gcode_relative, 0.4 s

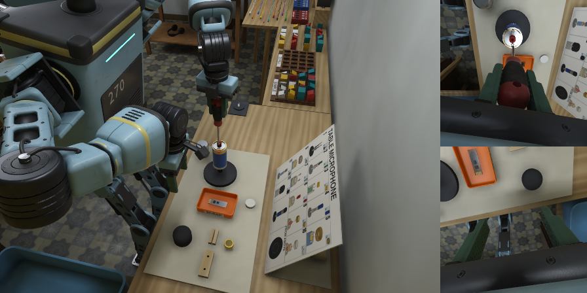R 334 -218 251, 0 -1 -100, 3 -100 1, 74. L 395 -4 329, 1 0 -100, 98 -19 1, 31. Base. Camera 582 -687 889, -18 68 -71, 97 24 -2

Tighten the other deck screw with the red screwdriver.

T2 G91 G1 X0.2 Y0.3 Z-7.3 A-0.1 B0.5 C0.1 S0.0
